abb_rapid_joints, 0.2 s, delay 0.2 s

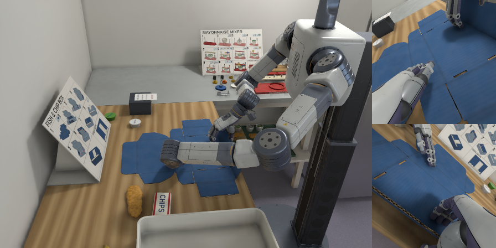R joints 33 19 -78 117 2 -90 68, 385 35 20, 0 0 -100, 97 23 0, 47, tips 15 16 125, 21 78 125, 4 79 125, -12 79 122, -27 81 109. L joints 53 43 -67 65 104 -70 -66, 542 257 -2, -22 2 -98, -20 98 6, 30, tips 55 -104 75, 27 -144 97, 5 -154 100, -17 -146 97, -40 -123 85. Torso joints 778. Base. Camera 498 1186 797, 4 -86 -51, -100 -5 1
T_ROB_R: MoveAbsJ [33.2,19.0,-78.0,117.4,2.5,-90.2,68.4], vmax, fine, tool0;
T_ROB_R: g_MoveTo 47.4;
T_ROB_R: Set_thumb [15.2,15.8,124.7];
T_ROB_R: Set_index [21.0,77.9,125.3];
T_ROB_R: Set_middle [4.1,78.5,124.8];
T_ROB_R: Set_ring [-12.4,79.2,121.7];
T_ROB_R: Set_little [-27.4,80.8,109.3];
T_ROB_L: MoveAbsJ [52.7,43.2,-66.6,65.2,103.9,-70.4,-65.5], vmax, fine, tool0;
T_ROB_L: g_MoveTo 30.1;
T_ROB_L: Set_thumb [55.0,-103.7,74.6];
T_ROB_L: Set_index [26.6,-143.5,97.1];
T_ROB_L: Set_middle [4.6,-154.2,100.4];
T_ROB_L: Set_ring [-17.4,-145.6,96.6];
T_ROB_L: Set_little [-39.8,-123.1,84.9];
Set_torso [777.7];
Set_base [0.0,0.0,0.0];

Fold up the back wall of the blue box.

T_ROB_R: MoveAbsJ [33.0,19.1,-78.1,117.7,2.3,-90.4,68.5], vmax, fine, tool0;
T_ROB_R: Set_thumb [15.1,15.6,124.7];
T_ROB_R: Set_index [21.0,78.4,125.2];
T_ROB_R: Set_middle [4.1,78.7,124.9];
T_ROB_R: Set_ring [-12.5,79.8,121.7];
T_ROB_R: Set_little [-27.2,80.7,109.4];
T_ROB_L: MoveAbsJ [53.3,42.2,-68.0,64.2,102.1,-71.0,-63.9], vmax, fine, tool0;
T_ROB_L: g_MoveTo 26.6;
T_ROB_L: Set_thumb [55.1,-103.7,74.6];
T_ROB_L: Set_index [26.7,-142.8,97.3];
T_ROB_L: Set_middle [1.7,-147.4,107.7];
T_ROB_L: Set_ring [-20.4,-139.6,102.5];
T_ROB_L: Set_little [-39.9,-123.1,84.9];
